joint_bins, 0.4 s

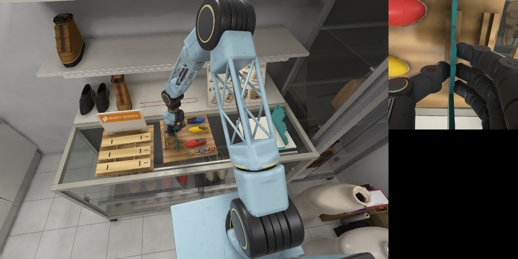R joints -1 49 18 108 -24 26 -55, 670 173 999, 0 6 -100, 2 100 6, 1, tips 0 -14 175, 30 10 178, 0 10 178, -30 10 178. Torso joints 727. Base. Head -12 53. Camera 13 188 1870, 58 -12 -80, -20 -98 0

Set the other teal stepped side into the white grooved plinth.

129 125 129 129 129 130 128 0 128 131 126 128 126 127 128 126 127 128 126 127 128 128 128 128 128 128
